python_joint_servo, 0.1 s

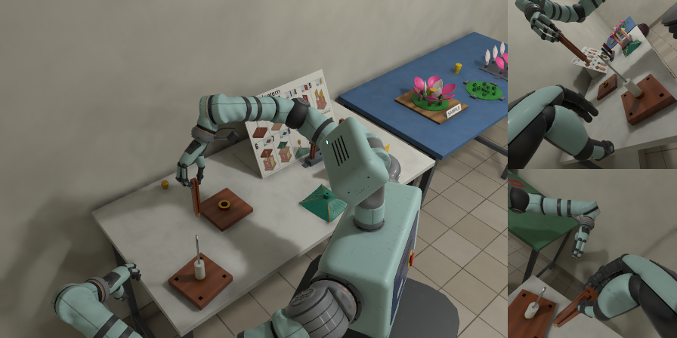R joints 101 44 -56 85 131 -84 29, 510 22 340, -17 12 -98, 44 90 4, 12, tips 11 27 105, 18 51 104, 3 51 104. L joints 51 46 -1 71 144 -125 -22, 544 283 179, 2 -34 -94, -6 94 -34, 40, tips 13 -13 104, 18 -65 105, 4 -66 105. Torso joints 218. Base. Camera -27 749 1167, 34 -68 -66, -89 -46 2
right.servo_j([1.758, 0.766, -0.971, 1.475, 2.282, -1.458, 0.499])
right.gripper.move(0.012)
right.move_thumb(0.011, 0.027, 0.105)
right.move_index(0.018, 0.051, 0.104)
right.move_middle(0.003, 0.051, 0.104)
left.servo_j([0.884, 0.808, -0.009, 1.248, 2.519, -2.173, -0.382])
left.gripper.move(0.040)
left.move_thumb(0.013, -0.013, 0.104)
left.move_index(0.018, -0.065, 0.105)
left.move_middle(0.004, -0.066, 0.105)
torso.move(0.218)
base.move(0.000, 0.000, 0.000)

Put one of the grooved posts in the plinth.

right.servo_j([1.764, 0.554, -0.966, 1.264, 2.267, -1.466, 0.331])
right.gripper.move(0.000)
right.move_thumb(0.012, 0.035, 0.103)
right.move_index(0.017, 0.047, 0.103)
right.move_middle(0.003, 0.049, 0.103)
left.servo_j([0.883, 0.808, -0.009, 1.248, 2.520, -2.173, -0.382])
left.move_index(0.018, -0.066, 0.105)
left.move_middle(0.004, -0.065, 0.105)
